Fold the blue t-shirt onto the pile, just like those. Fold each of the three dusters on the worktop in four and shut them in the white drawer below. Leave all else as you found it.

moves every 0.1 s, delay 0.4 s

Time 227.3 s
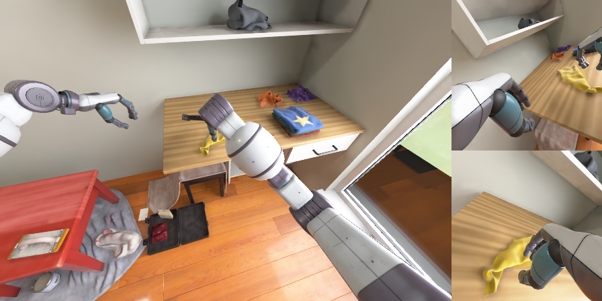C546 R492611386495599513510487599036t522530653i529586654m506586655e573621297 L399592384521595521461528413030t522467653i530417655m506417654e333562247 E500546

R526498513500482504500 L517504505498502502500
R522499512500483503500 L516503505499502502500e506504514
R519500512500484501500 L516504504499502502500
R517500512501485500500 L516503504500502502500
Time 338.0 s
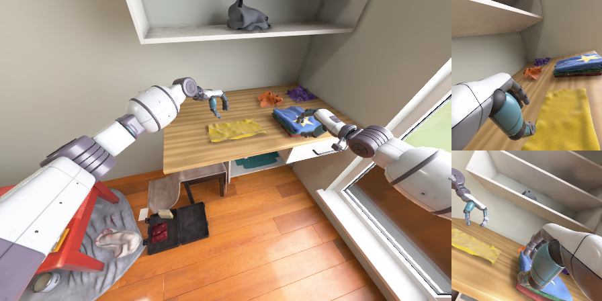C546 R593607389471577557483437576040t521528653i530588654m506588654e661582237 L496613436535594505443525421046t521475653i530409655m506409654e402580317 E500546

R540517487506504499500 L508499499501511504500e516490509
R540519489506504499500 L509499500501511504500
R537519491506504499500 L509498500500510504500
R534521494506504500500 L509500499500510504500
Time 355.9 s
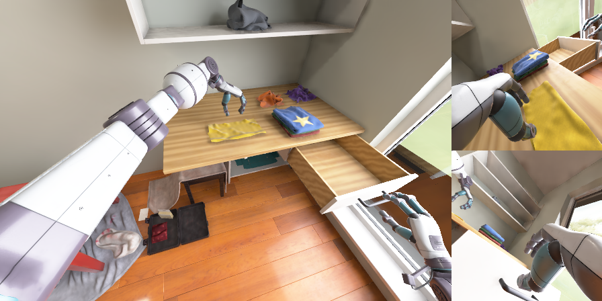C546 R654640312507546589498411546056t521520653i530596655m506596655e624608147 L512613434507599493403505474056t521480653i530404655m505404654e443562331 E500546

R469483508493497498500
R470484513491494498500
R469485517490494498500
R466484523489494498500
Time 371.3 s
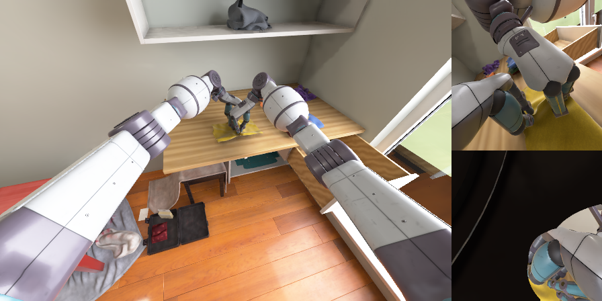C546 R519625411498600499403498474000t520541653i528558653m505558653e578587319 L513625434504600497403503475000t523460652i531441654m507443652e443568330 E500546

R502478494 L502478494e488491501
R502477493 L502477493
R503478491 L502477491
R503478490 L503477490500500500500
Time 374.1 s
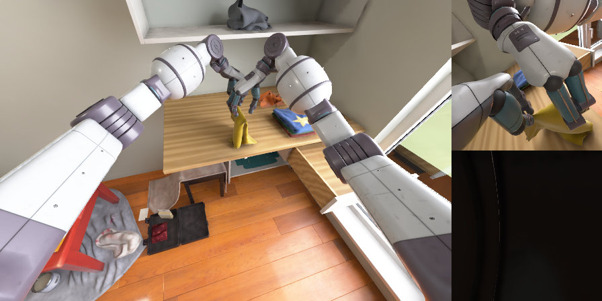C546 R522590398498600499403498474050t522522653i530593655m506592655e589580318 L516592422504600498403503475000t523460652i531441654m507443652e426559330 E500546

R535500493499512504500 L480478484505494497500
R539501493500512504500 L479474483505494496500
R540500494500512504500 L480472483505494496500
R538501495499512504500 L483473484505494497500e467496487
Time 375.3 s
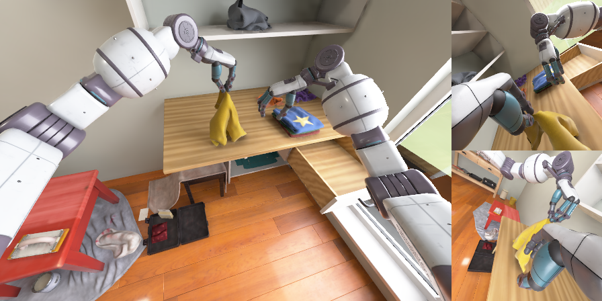C546 R553590392484599503403484517051t522522654i530593655m506593655e617594297 L502568410513597519413520456000t523460652i531441654m507443652e392557319 E500546

R512510499501509502500 L500479496503496498500
R510508500501507501500 L500482498503496498500
R506505500500504501500 L500489499502497499500e497493499
R502501500
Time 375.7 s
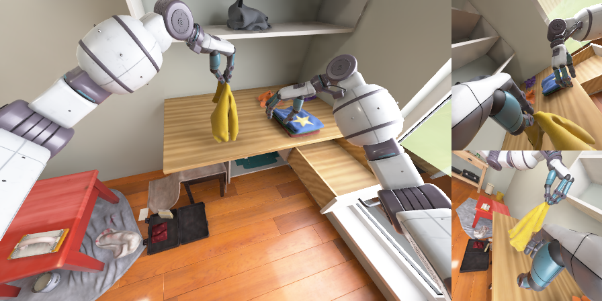C546 R561594391482598506407481533051t522522654i530593655m506593655e623597289 L501557408515595527418527449000t523460652i531441654m507443652e388555318 E500546

hold
hold
hold
hold
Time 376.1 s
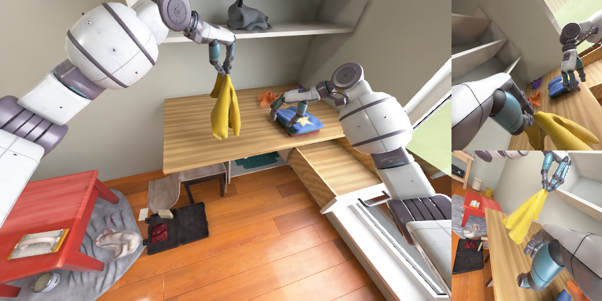C546 R565597391481598509411479542051t522522654i530593655m506593655e627600283 L501549407516594531422531446000t523460652i531441654m507443652e387552317 E500546

hold
hold
hold
hold
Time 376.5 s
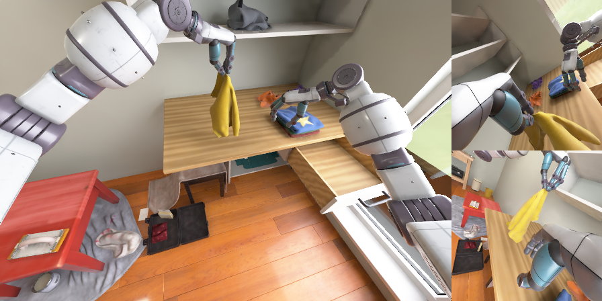C546 R565597391481598508412479542051t522522654i530593655m506593655e627600283 L501550407515594531422531446000t523460652i531441654m507443652e387552317 E500546

hold
hold
hold
hold
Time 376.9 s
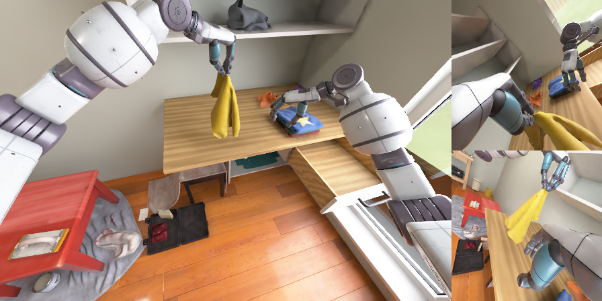C546 R565597391481598508412479542051t522522654i530593655m506593655e627600283 L501550407515594531422531446000t523460652i531441654m507443652e387552317 E500546

hold
hold
hold
hold
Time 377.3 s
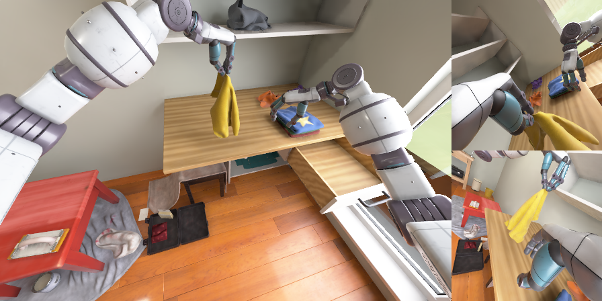C546 R565597391481598508412479542051t522522654i530593655m506593655e627600283 L501550407515594531422531446000t523460652i531441654m507443652e387552317 E500546

hold
hold
hold
hold
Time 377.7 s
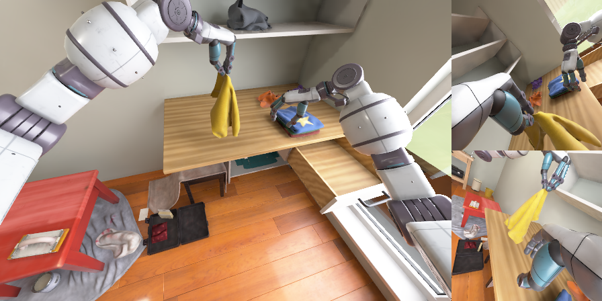C546 R565597391481598508412479542051t522522654i530593655m506593655e627600283 L501550407515594531422531446000t523460652i531441654m507443652e387552317 E500546

hold
hold
hold
hold
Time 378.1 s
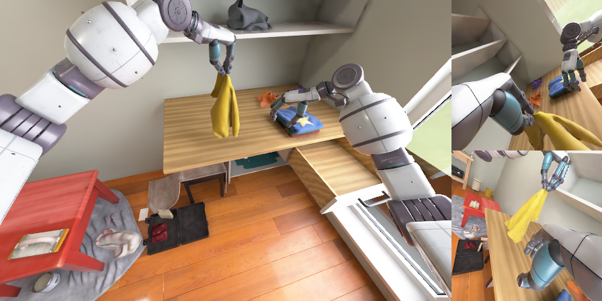C546 R565597391481598508412479542051t522522654i530593655m506593655e627600283 L501550407515594531422531446000t523460652i531441654m507443652e387552317 E500546

hold
hold
hold
hold
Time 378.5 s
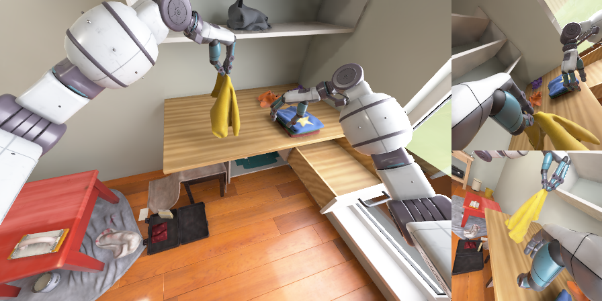C546 R565597391481598508412479542051t522522654i530593655m506593655e627600283 L501550407515594531422531446000t523460652i531441654m507443652e387552317 E500546

hold
hold
hold
R499500500t500501500
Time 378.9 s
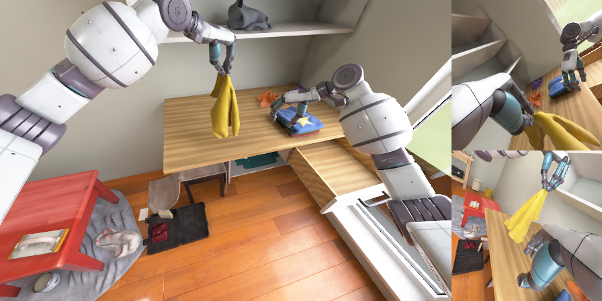C546 R565597391481598508412479542051t522522654i530593655m506593655e627600283 L501550407515594531422531446000t523460652i531441654m507443652e387552317 E500546

R496502502t500499500i500501500m500501500 L499503500
R492504503500500499500t500499500 L497507501
R489505504500499498500 L495511502
R488504504 L493511502
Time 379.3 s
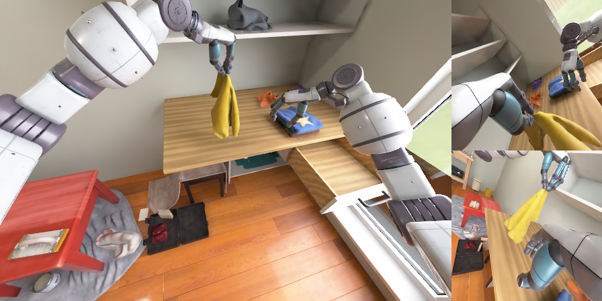C546 R565597391481598508412479542051t522522654i530593655m506593655e627600283 L501550407515594531422531446000t523460652i531441654m507443652e387552317 E500546

R487505505500499499500 L491512503
R486506505499499499500 L488514503
R484506506499499498500 L484516505
R483507506500499498500 L479516507
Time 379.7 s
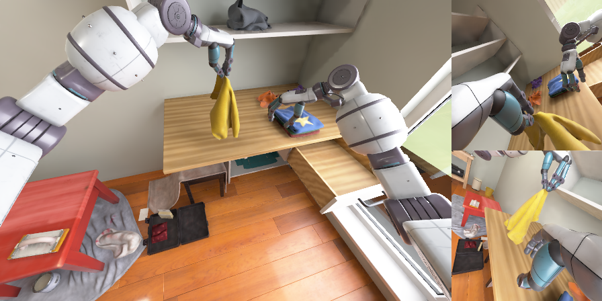C546 R562598392482598508411480541052t521522654i530594655m506594655e625600285 L500552407515594531422531446000t523460652i531441654m507443652e386553316 E500546

R483507506500499498500 L476516508
R483507506499498498500 L474518508
R483506506 L474518508e485507488
R483507506500499499500 L475520507501500499500e486508488
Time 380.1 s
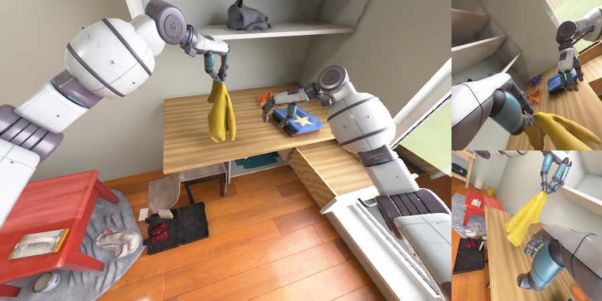C546 R556601394484598507410482540052t521522654i530594655m506594655e621600288 L495558408515594531422531446000t523460652i531441654m507443652e383557314 E500546

R483508506500499498500 L476520507e487509488
R483507506500498498500 L477520507501500499500
R484507505 L477521507
R485506505500499499500 L478521507501500499500
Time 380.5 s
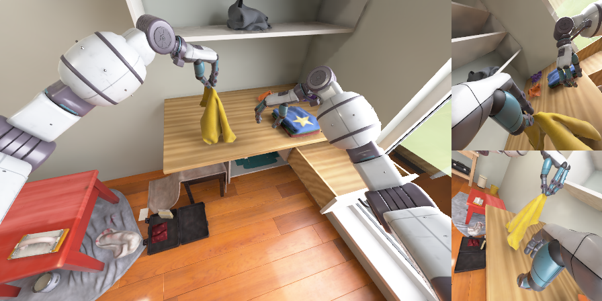C546 R550603397486599506409485538052t521522654i530594655m506594655e617600292 L485565412515594531422531446000t523460652i531441654m507443652e378560310 E500546

R486505505499499498500 L480520506
R487505504 L481519505
R488505504500499499500 L483517505
R491505503 L486514504501500499500
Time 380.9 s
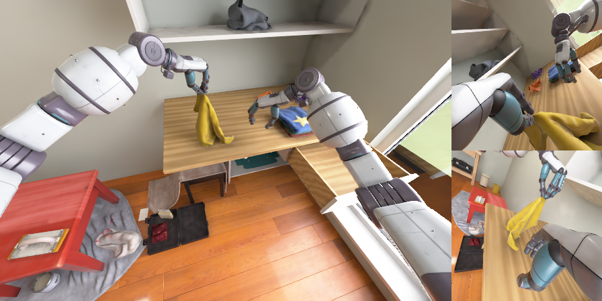C546 R543607399488599505408487536052t521522654i530594655m506594655e612601295 L475573415517593533422533446000t523460652i531441654m507443652e373564305 E500546

R495502502 L492508502
hold
L500499500
hold
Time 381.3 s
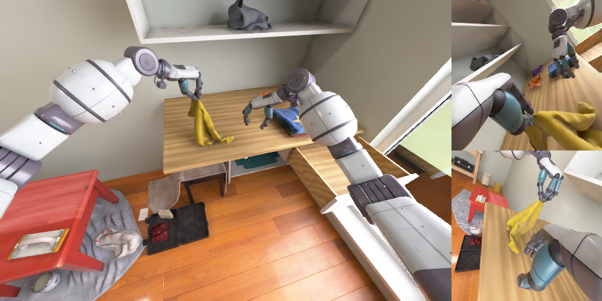C546 R537609401490599504407489535052t521522654i530594655m506594655e608601298 L467581417517593533422534447000t523460652i531441654m507443652e370568301 E500546

hold
hold
hold
hold
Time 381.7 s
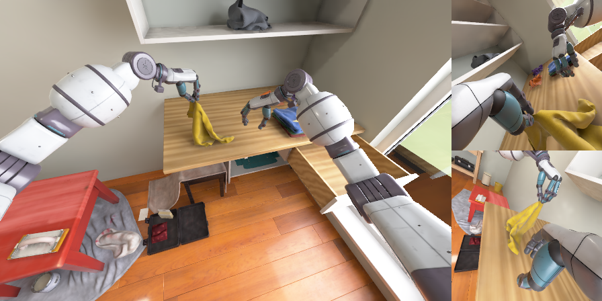C546 R536609402490599504407489535052t521522654i530594655m506594655e607601299 L465583418518592534423535447000t523459652i531441654m507443652e369569300 E500546

hold
hold
hold
hold
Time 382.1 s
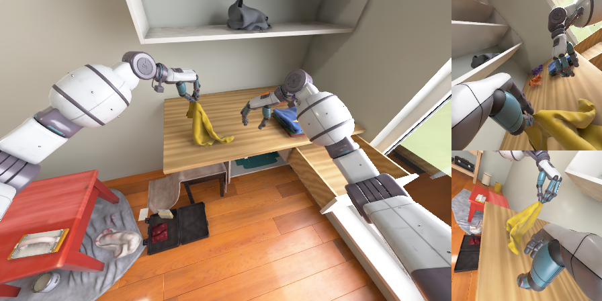C546 R536609402490599504407489535052t521522654i530594655m506594655e607601299 L465583418518592534423535447000t523459652i531441654m507443652e369569300 E500546

hold
hold
R493500501499504500500t500503500i500498500m500498500
R486500502499508500500t500502500i500499500m500499500
